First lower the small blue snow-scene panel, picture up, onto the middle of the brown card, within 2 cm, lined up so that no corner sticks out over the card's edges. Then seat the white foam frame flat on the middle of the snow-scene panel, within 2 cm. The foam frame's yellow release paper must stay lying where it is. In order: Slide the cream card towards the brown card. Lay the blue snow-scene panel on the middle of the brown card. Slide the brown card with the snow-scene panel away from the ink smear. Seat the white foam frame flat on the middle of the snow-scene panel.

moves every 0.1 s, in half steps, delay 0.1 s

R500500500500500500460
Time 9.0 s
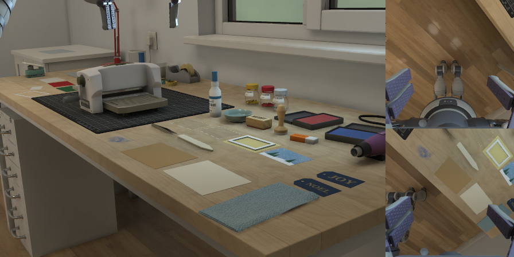C515 R472516491500600500598500481120e410484490 L362514518500600500598500481120e300482509

R509512491502506498460
R521530479508518497460
R530548468511526494500
R537556459511532493460
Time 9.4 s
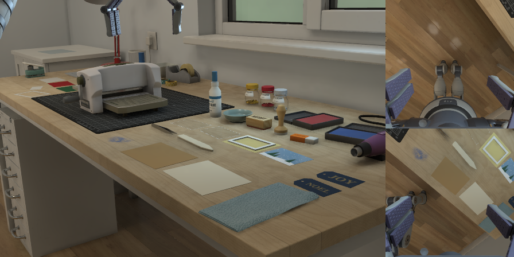C515 R475520489501600504596500473112e410484491 L362514518500600500598500481120e300482509

R539560457511534493460e519514510
R541560456513534492468e525516509
R543562456513534492500e532524512
R543560456513534490500e538534515
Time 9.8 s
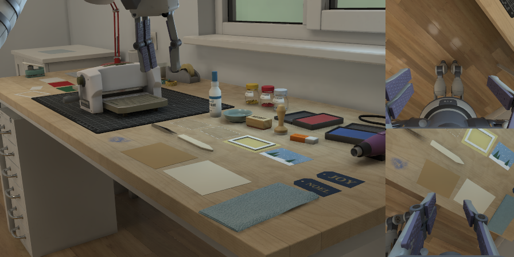C515 R483533480508599512587499451048e414486492 L362514518500600500598500481120e300482509

R541560456511534491500e540532513
R541560456511534493500e539522503
R541560456513536492500e540516497
R541562456513536492500e542518495
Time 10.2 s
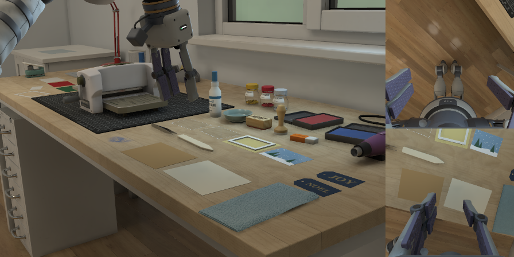C515 R492545471517597518573500432048e422492494 L362514518500600500598500481120e300482509

R541562456513534490500e543518490
R541562456513534490500e545518488
R541560456513534492500e547518486
R541560456511534493500
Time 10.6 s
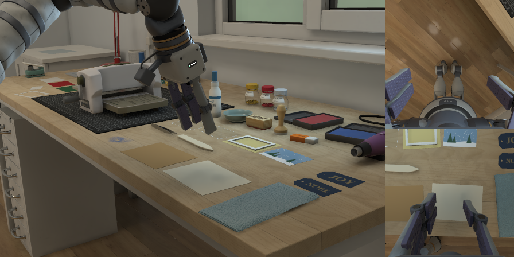C515 R501558462527594522554504416048e432496492 L362514518500600500598500481120e300482509

R538562463511532493500
R529562472509528493500
R516546484507518495500
R507522493
